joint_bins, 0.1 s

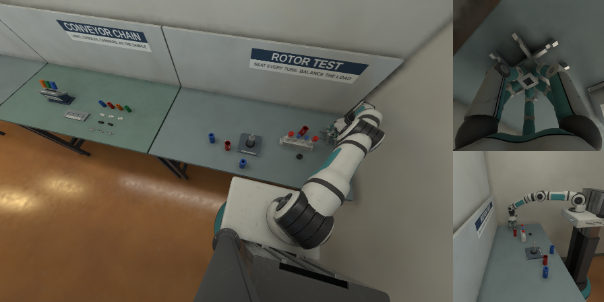R joints 30 83 38 0 60 -121, 687 -367 852, 0 0 -100, -1 100 0, 25, tips 0 -20 146, 19 -6 146, 10 18 145, -10 18 145, -19 -6 146. Torso joints 799. Base. Camera 3 199 1724, 41 10 -91, 24 -97 0

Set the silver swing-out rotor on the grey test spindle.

128 128 128 128 128 128 16 128 128 128 128 128 128 129 128 128 128 128 128 128 128 128 128 128 128 128
